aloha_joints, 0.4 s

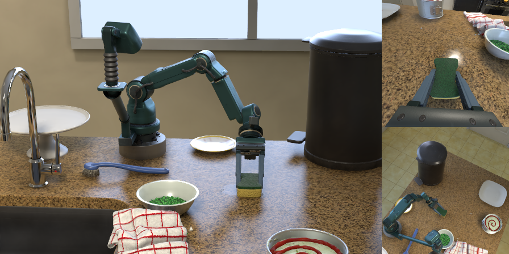R joints 15 58 94 -81 51 -36, 337 -278 22, -1 -79 -61, -100 1 0, 48. Camera 321 -1866 720, -8 94 -32, 100 9 -1
[0.256, 1.015, 1.639, -1.418, 0.887, -0.630, 0.60]

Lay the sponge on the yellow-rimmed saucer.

[0.205, 0.978, 1.728, -1.423, 0.894, -0.557, 0.58]
